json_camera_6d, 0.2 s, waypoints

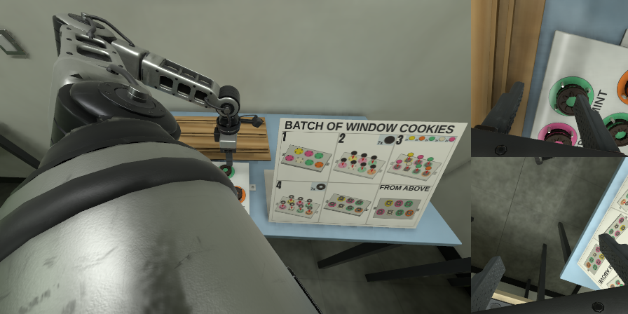R 305 111 37, 0 64 77, -54 -64 54, 110. L -19 -6 578, 0 65 76, -4 76 -65, 58. Base. Head 57 50. Camera 500, 0 -64 -77
{"right": {"position": [0.305, 0.111, 0.037], "rotation": [-0.839, 0.416, -0.350, -0.544, -0.643, 0.540], "gripper": 0.110}, "left": {"position": [-0.019, -0.006, 0.578], "rotation": [0.999, 0.030, -0.030, -0.042, 0.763, -0.645], "gripper": 0.058}, "base": [0.000, 0.000, 0.000], "head": [0.996, 0.872]}

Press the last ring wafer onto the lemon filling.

{"right": {"position": [0.307, 0.110, 0.037], "rotation": [-0.839, 0.416, -0.350, -0.544, -0.642, 0.540], "gripper": 0.110}, "left": {"position": [0.031, -0.075, 0.636], "rotation": [0.999, 0.031, -0.029, -0.042, 0.763, -0.645], "gripper": 0.058}, "base": [-0.001, 0.000, 0.000], "head": [0.994, 0.872]}
